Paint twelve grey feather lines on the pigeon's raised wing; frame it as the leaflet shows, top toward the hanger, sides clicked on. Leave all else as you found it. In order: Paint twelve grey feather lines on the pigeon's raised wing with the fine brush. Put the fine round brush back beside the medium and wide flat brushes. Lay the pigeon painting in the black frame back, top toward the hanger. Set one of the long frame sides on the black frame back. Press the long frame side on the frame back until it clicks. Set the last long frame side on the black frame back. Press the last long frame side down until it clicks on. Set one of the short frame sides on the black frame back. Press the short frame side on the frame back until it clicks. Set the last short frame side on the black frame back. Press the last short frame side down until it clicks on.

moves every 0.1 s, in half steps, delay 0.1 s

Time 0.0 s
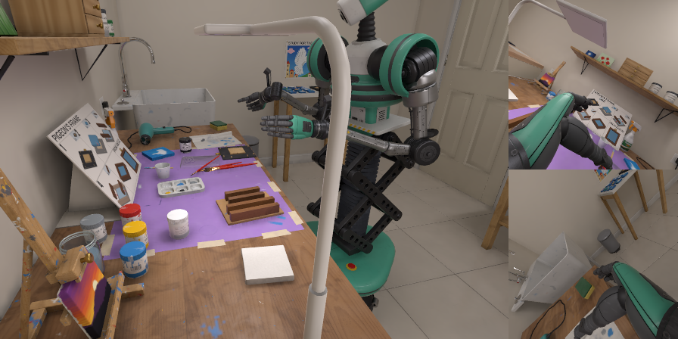C525 R483575621408532523532528590096t515488623i521606624m504606625r487607622l472604602e583588626 L511565491408512537538536585096t515512623i521394624m504394625r487393622l472396602e646591500

hold
Rm500498500
Ri498500500m500481499r500489501l500498501
Ri496500500m500456485r500458494l502476507
Ri495500500m502444462r502436467l506446496
Rm502457456r503447447l507438468
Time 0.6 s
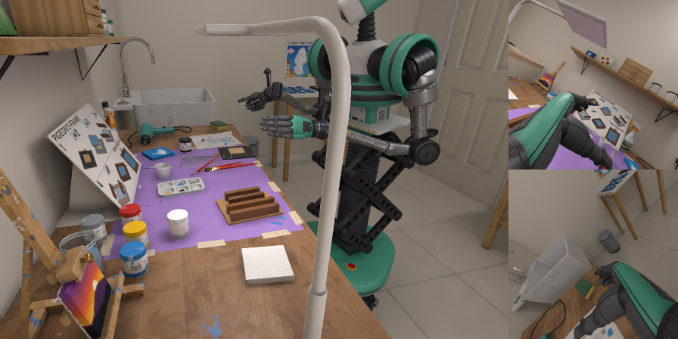C525 R483575621408532523532528590087t515488623i518605624m504574619r487580621l473591608e583588626 L511565491408512537538536585096t515512623i521394624m504394625r487393622l472396602e646591500

Ri498500500m502480467r502475452l504460454
Rm501495486
Rm500498493l501500485
Ri499499500m500500495r500500498l501500494
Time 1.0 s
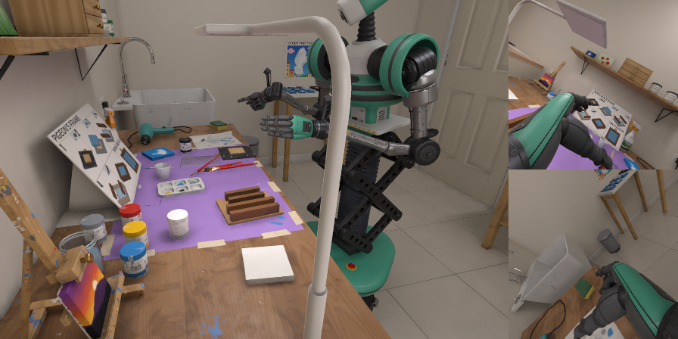C525 R483575621408532523532528590072t515488623i516605624m506543579r490540568l478539564e583588626 L511565491408512537538536585096t515512623i521394624m504394625r487393622l472396602e646591500

R493498498500494492500t500506501i499494501l501500496e499506487
R483494494502484479500t500511501i500489501e490510474
R472492490502474466500t500512501i500486499e472514469
R462490488502466458500t500511499i500487493e449516468
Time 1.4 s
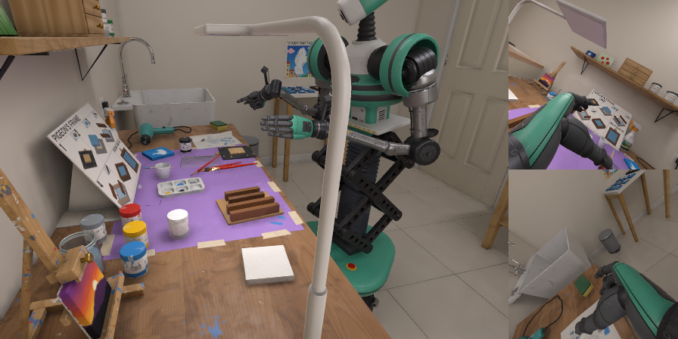C525 R481575620410541516528524593059t515496624i515596625m506543574r490540567l479539560e582589624 L511565491408512537538536585096t515512623i521394624m504394625r487393622l472396602e646591500

R458490487502462452500t500510494i500487486e431516460
R457490485504460451500t500512486i501488484e416510455
R458492484505460449500t500511484i501489489e411502454 L500498500
R464494484506462451500t501510487i502490495e411496454
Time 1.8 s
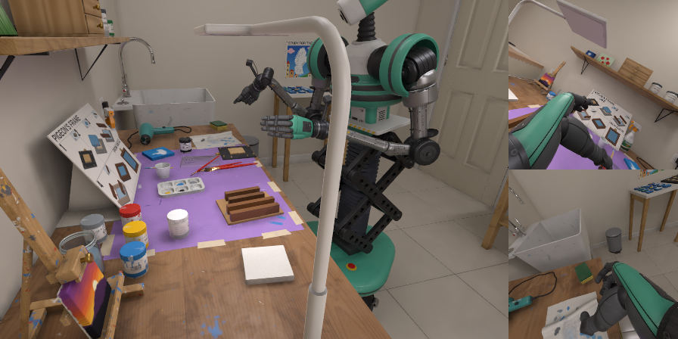C525 R473574616428569495509516598035t516511616i516578610m506543574r490540567l479539560e569592616 L511565491408512537538536585096t515512623i521394624m504394625r487393622l472396602e646591500

R480504481511462452500t501511494i501490500e434494463
R500524476518462454500t501511498i501489500e466498472
R508542476522460456500t501511499i500495500e489500491
R508554482523460457500t501508500i501495500e500500500
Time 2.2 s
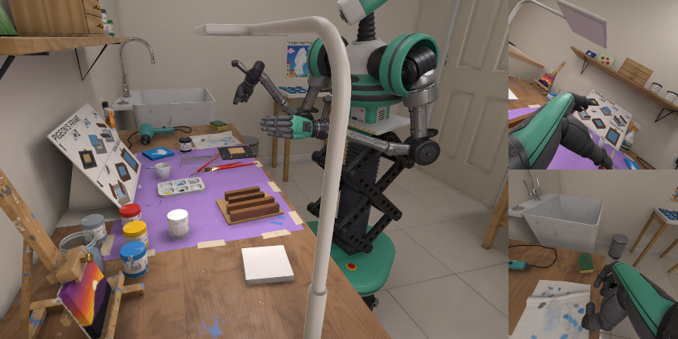C525 R471578611458590487486508599017t517523607i517566608m506543574r490540567l479539560e555591608 L511565491408512537538536585096t515512623i521394624m504394625r487393622l472396602e646591500

R505558487523462457500t501505500e500500500
R505560487523464457500t500502500i500499500e500500497
R502552487519468464500t499497499i500496498m500500499r500500498l500500499e499500499
R502538490514476474500t500499500i500499500m500500501r500500499l501500500
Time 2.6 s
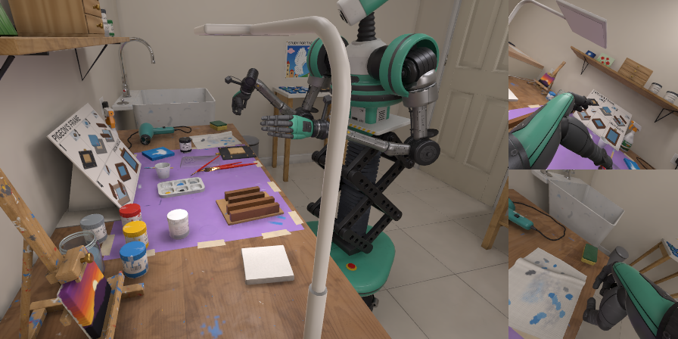C525 R474590608490599496461500592009t517530607i518564608m506543574r490540567l479539560e555591607 L511565491408512537538536585096t515512623i521394624m504394625r487393622l472396602e646591500

R502522496508486485500t500499500i500499500m500500501l501500500
Rt500503499i500498499m500500499r500501499l500500499
Rt500502500i500501500m500501500r500500501l500500501
Rt500501500i500499500r500500501l500500501
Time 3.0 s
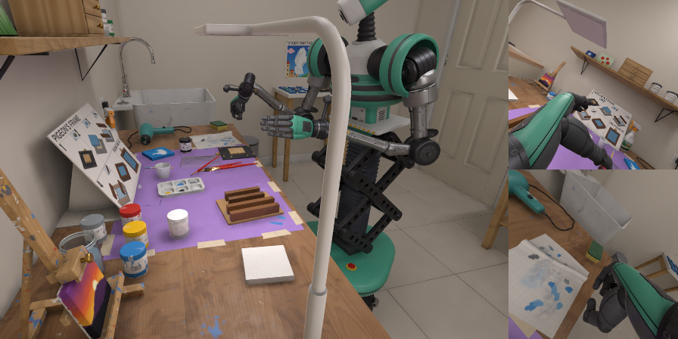C525 R474594608500600500453500588008t517530606i518562607m506543573r490540565l479539559e555591608 L511565491408512537538536585096t515512623i521394624m504394625r487393622l472396602e646591500

R500498500500500500500i500501501m500500501r500500501l500500501
Rt500501500 B501500504
B503499514
B505497528
B508496542
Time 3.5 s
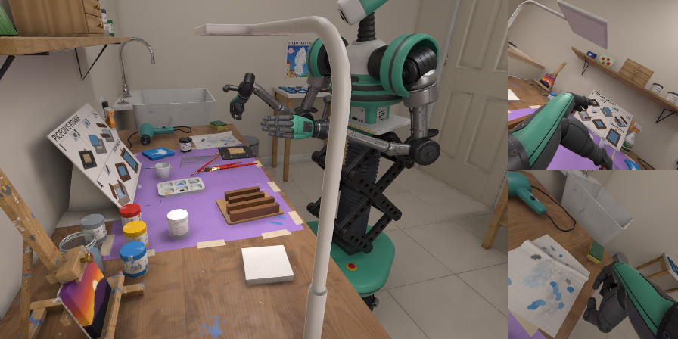C525 R473594606500600500451500587007t517531606i518562608m506543574r490540566l478539560e553591607 L512565490407512535537536586096t515512623i521394624m504394625r487393622l472396602e646591500

R499502499 B510495554
B513494564
B514493572
B515493576
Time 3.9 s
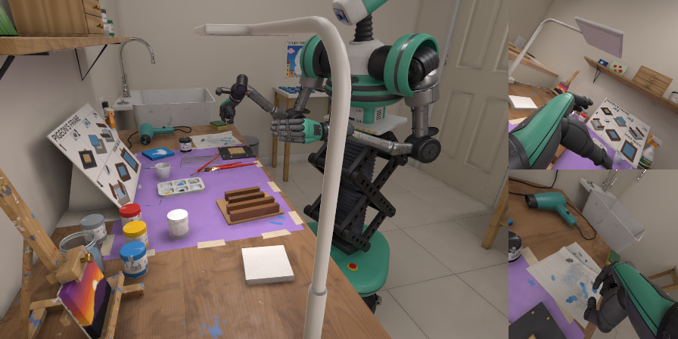C525 R463594585500600500439500579007t517531606i518563608m506543574r490540566l478539560e542591598 L518565476403512521524536590096t515512623i521394624m504394625r487393622l472396602e650591506

B515494578
B515494576
B514494572
B512494565
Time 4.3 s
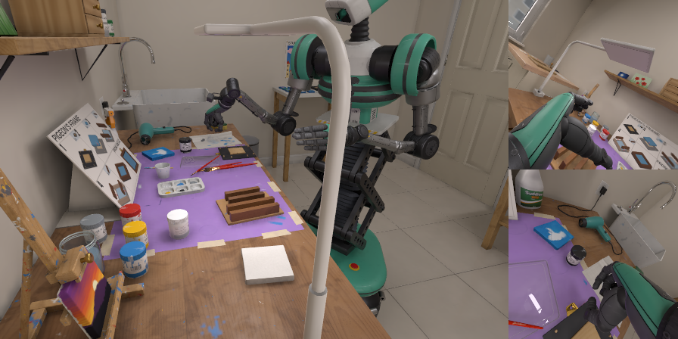C525 R453594550500600500423500564007t517531606i518563608m506543574r490540566l478539560e528591581 L531565456401512499504536593096t515512623i521394624m504394625r487393622l472396602e653591515

B511495556
B508496544
B506497531
B503498516
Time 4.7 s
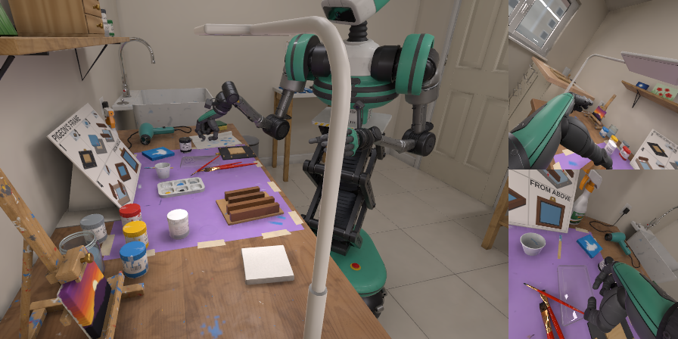C525 R451594524500600500414500550007t517531606i518563608m506543574r490540566l478539560e520591566 L544565444402512483488536593096t515512623i521394624m504394625r487393622l472396602e654591522

hold
hold
hold
hold
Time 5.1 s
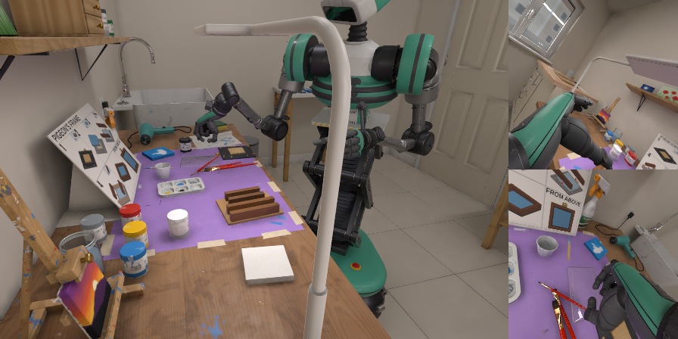C525 R451594520500600500412500548007t517531606i518563608m506543574r490540566l478539560e519591564 L546565442403512480486536592096t515512623i521394624m504394625r487393622l472396602e654591523

hold
R501516501
R501534504
R500548506
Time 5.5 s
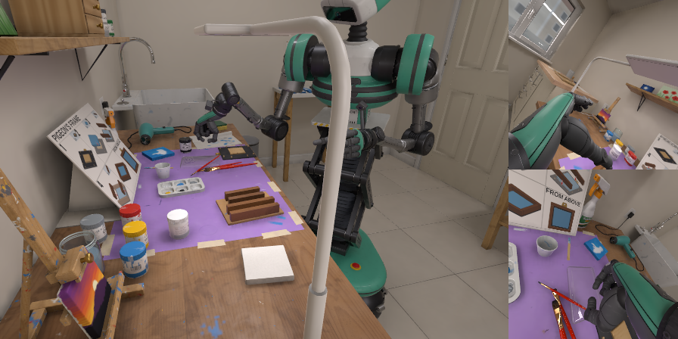C525 R451595520500600500412500548007t517531606i518563608m506543574r490540566l478539560e519591564 L546565442403512480486536592096t515512623i521394624m504394625r487393622l472396602e654591523

R501552504
R501544504500502500500
R503532503
R501516501
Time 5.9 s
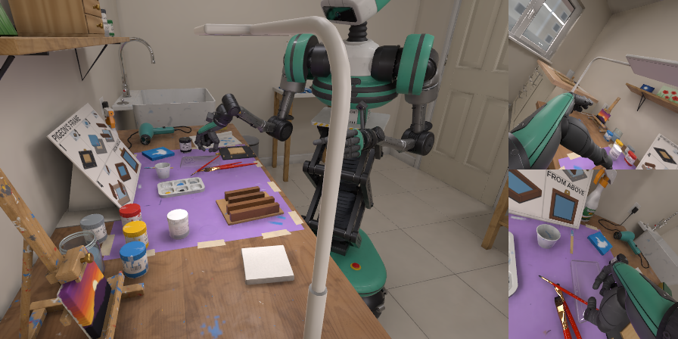C525 R452605521500600500413500548007t517531606i518563608m506543574r490540566l478539560e524592568 L546565442403512480486536592096t515512623i521394624m504394625r487393622l472396602e654591523

R500506500
hold
hold
R501514499
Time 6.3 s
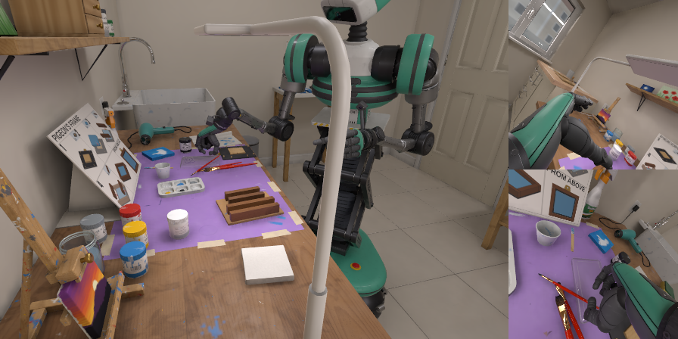C525 R452607521500600500413500549007t517531606i518563608m506543574r490540566l478539560e525593568 L546565442403512480486536592096t515512623i521394624m504394625r487393622l472396602e654591523

R503530497500498500500
R503538497
R501536499
R501528499
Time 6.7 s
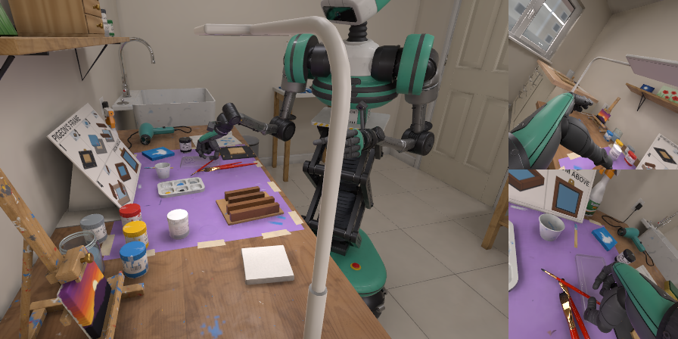C525 R452613520500600500412500548007t517531606i518563608m506543574r490540566l478539560e527593569 L546565442403512480486536592096t515512623i521394624m504394625r487393622l472396602e654591523

R501520499
R500516500
R500516500
hold
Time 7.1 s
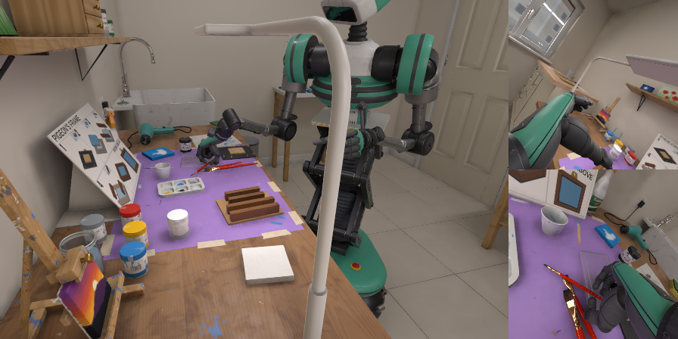C525 R452618520500600500412500548007t517531606i518562607m506543574r490540566l478539560e529593570 L546565442403512480486536592096t515512623i521394624m504394625r487393622l472396602e654591523

hold
R500506500499498499500
hold
Ri499501501
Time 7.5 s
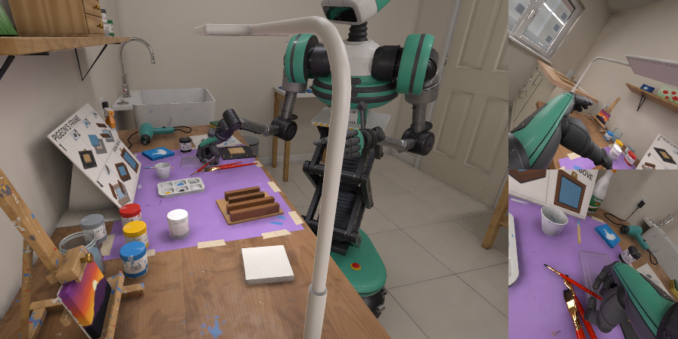C525 R452618520499600499412500548006t517531606i518562607m506543574r490540566l478539560e529593570 L546565442403512480486536592096t515512623i521394624m504394625r487393622l472396602e654591523

Rt501502501i500498501
R501504499t500505501i500496501
R503500500
Ri500496501
Rt500502500i500495500
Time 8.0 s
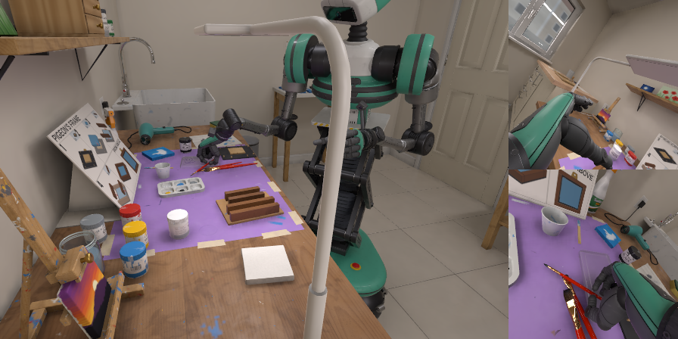C525 R452618520500600499412500547000t517536607i518559608m506543574r490540566l478539560e529593570 L546565442403512480486536592096t515512623i521394624m504394625r487393622l472396602e654591523

hold
R500500500t500501500i500495500
R500494500t500502500i500495500
R500486500
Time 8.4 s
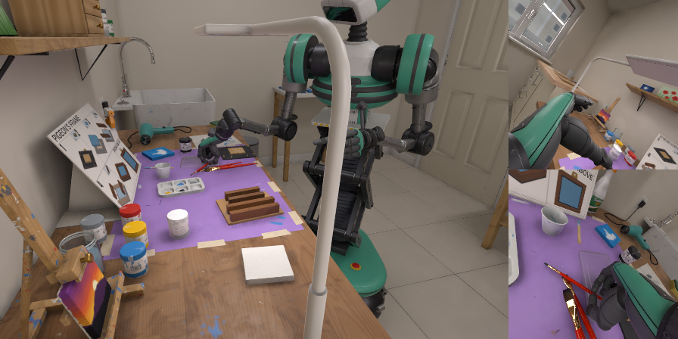C525 R452617520500600499412500547000t517537607i519554608m506543574r490540566l478539560e529593570 L546565442403512480486536592096t515512623i521394624m504394625r487393622l472396602e654591523

R500478500t500504500i500499500
R500474500t500501498i500498498r500500499l501500499
R500466500t501503497i501496497m500500497r500500497l501500497
R500460500e482496495
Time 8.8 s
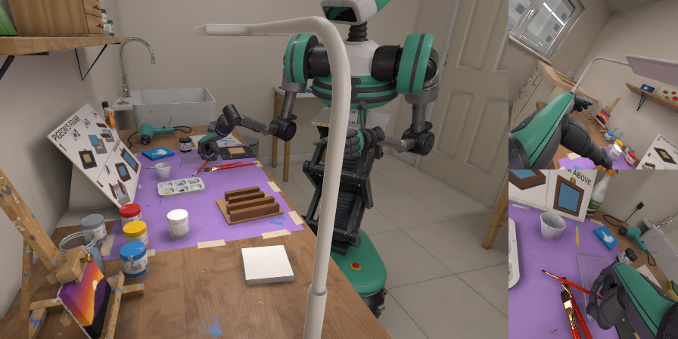C525 R452613520500600499412500547000t517539607i519553609m506543574r490540566l479539559e528593570 L546565442403512480486536592096t515512623i521394624m504394625r487393622l472396602e654591523

R500458500t500503498i501495497m500500497r500500497e479496495
R500462500m500500497r500500497l501500497
R500476500t500504499m500500497
Rm500500497r500500497
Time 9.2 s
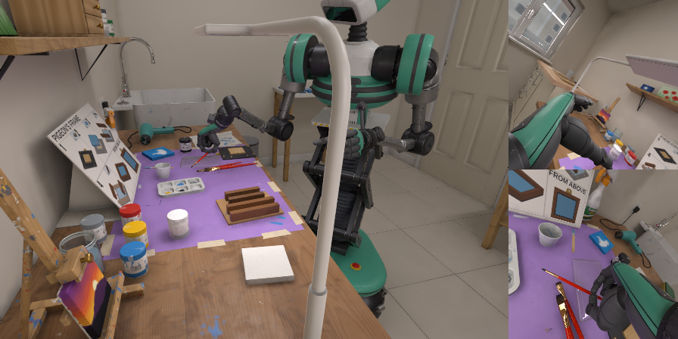C525 R452605520500600499412500547000t518538606i519552608m506543570r490540562l479539556e525592568 L546565442403512480486536592096t515512623i521394624m504394625r487393622l472396602e654591523

Rm500500497r500500497l500501498
hold
Rm500500498r500501498l501499500
Ri501496498l501499500
hold
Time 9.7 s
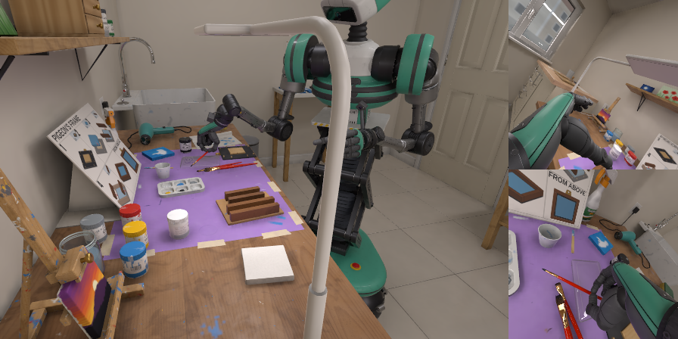C525 R452605520500600499412500547000t518538606i519553608m506543566r490540559l479539554e524592568 L546565442403512480486536592096t515512623i521394624m504394625r487393622l472396602e654591523

Rl501499500
hold
hold
hold
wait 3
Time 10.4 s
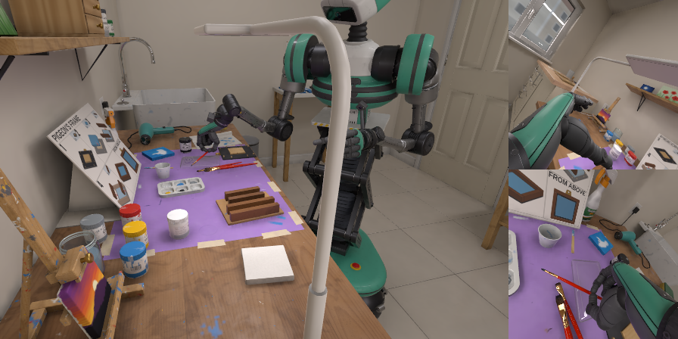C525 R452605520500600499412500547000t518539606i519553609m506543566r490540558l480538554e524592568 L546565442403512480486536592096t515512623i521394624m504394625r487393622l472396602e654591523

R498478491510492502500
R492456483521480502500e467492476
R487436474531470501500e464488457
R484434468534464502500e468486448
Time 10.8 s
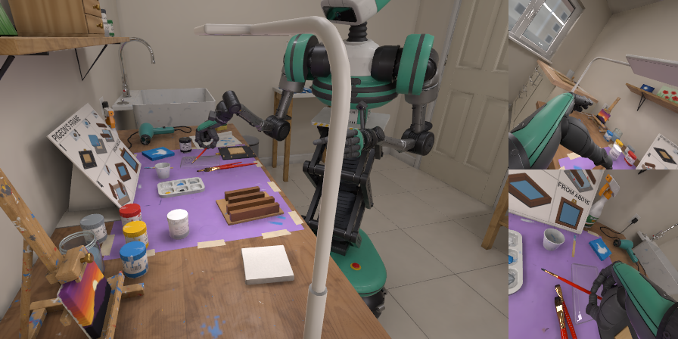C525 R451599518499600509408495539000t518539606i519553609m506543566r490540558l480538554e521592566 L546565442403512480486536592096t515512623i521394624m504394625r487393622l472396602e654591523

R481450455537464504500e477486445
R474478445536464507500e479488457
R477504445535462511500
R479522457533462513500e493498501
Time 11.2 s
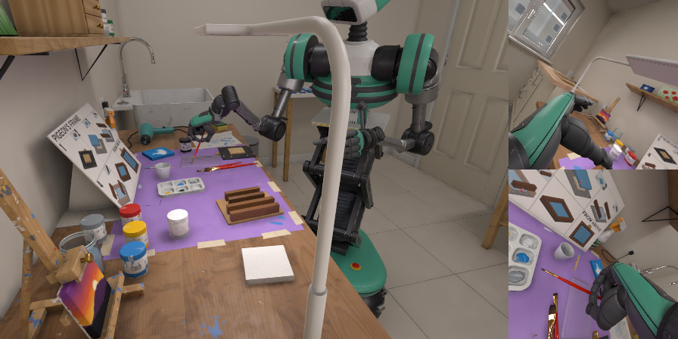C525 R446590509490594533402485511000t518539606i519553609m506543566r490540558l480538554e515589555 L546565442403512480486536592096t515512623i521394624m504394625r487393622l472396602e654591523

R487526468526468511500e510504502
R493520477518478508500e510504502
R496512487510488505500e504502504
hold
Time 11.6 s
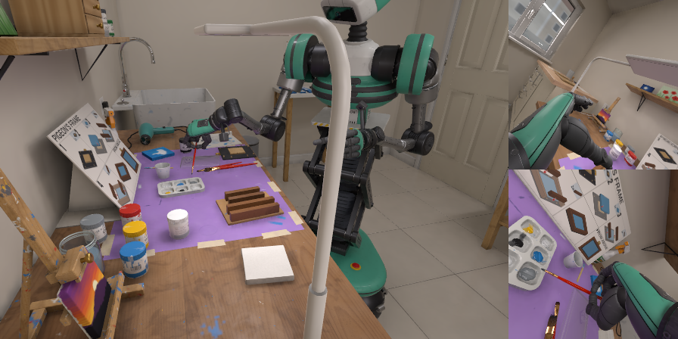C525 R443595504476586545403479488000t518539606i519553609m506543566r490540558l480538554e515589555 L546565442403512480486536592096t515512623i521394624m504394625r487393622l472396602e654591523

hold
hold
R506514500
R510528499
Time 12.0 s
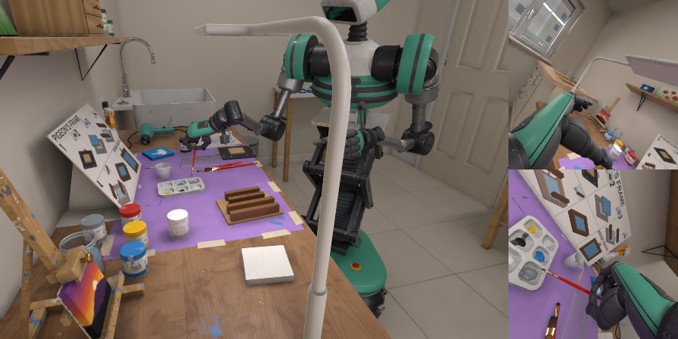C525 R443595504475585546403478487000t518539606i519553609m506543566r490540558l480538554e515589555 L546565442403512480486536592096t515512623i521394624m504394625r487393622l472396602e654591523

R508530500
R503522500
R501514501
R500510503
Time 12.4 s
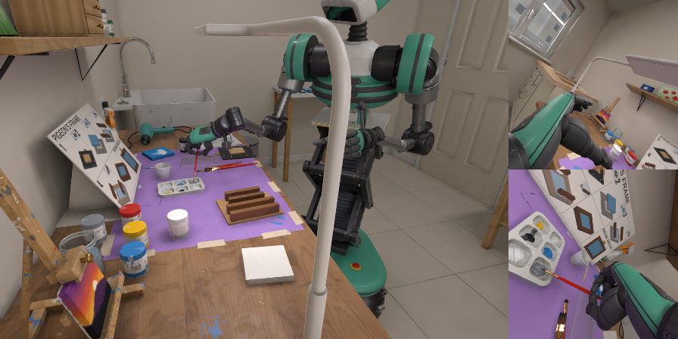C525 R444601504475585546403478487000t518539606i519553609m506543566r490540558l480538554e517590557 L546565442403512480486536592096t515512623i521394624m504394625r487393622l472396602e654591523

hold
hold
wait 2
R500498503
R500498506
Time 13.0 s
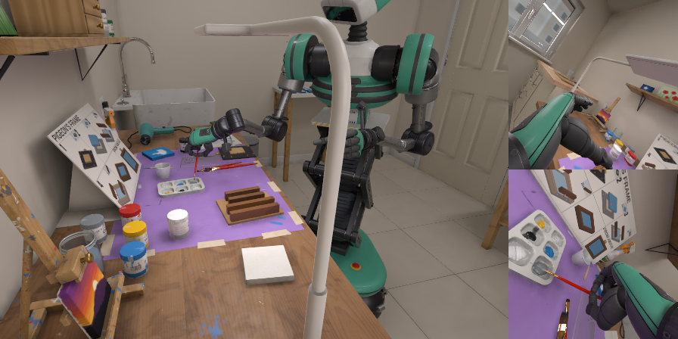C525 R444602504475585546403478487000t518539606i519553609m506543566r490540558l480538554e517590557 L546565442403512480486536592096t515512623i521394624m504394625r487393622l472396602e654591523

R500488506
R500476506501500501500
R494458511501506501500
R488446522503512500500
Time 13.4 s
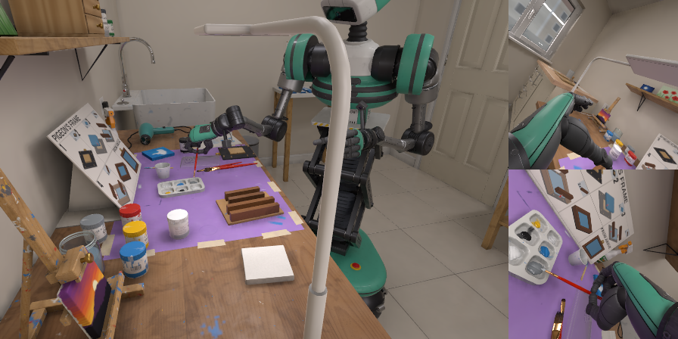C525 R444598505475585546403478487000t518539606i519553609m506543566r490540558l480538554e517590558 L546565442403512480486536592096t515512623i521394624m504394625r487393622l472396602e654591523

R474436543504520502500
R462436562506524500500
R451450583506528500500
R443472595507528502500
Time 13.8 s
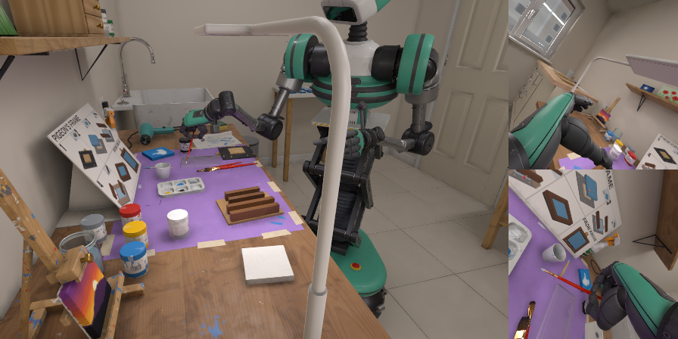C525 R438586515481584551403478501000t518539606i519553609m506543566r490540558l480538554e512587555 L546565442403512480486536592096t515512623i521394624m504394625r487393622l472396602e654591523

R439488602507528502500e466488531
R439494602508528500500
R440498604508530500500
R439504602507532499500
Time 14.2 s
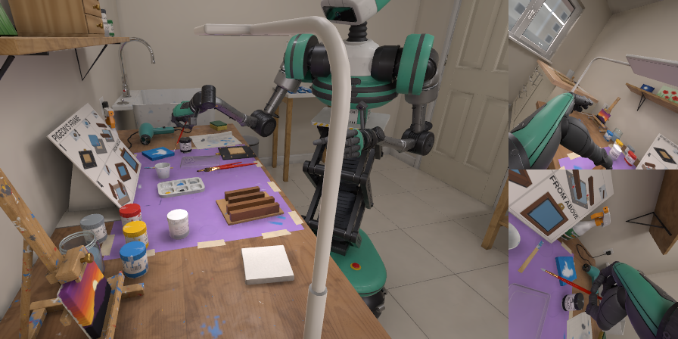C525 R426583536492581559405477520000t518539606i519553609m506543566r490540558l480538554e505585560 L546565442403512480486536592096t515512623i521394624m504394625r487393622l472396602e654591523

R440510598506532500500
R444512592506528500500
R453516579506524500500
R463520563506520500500e477484513
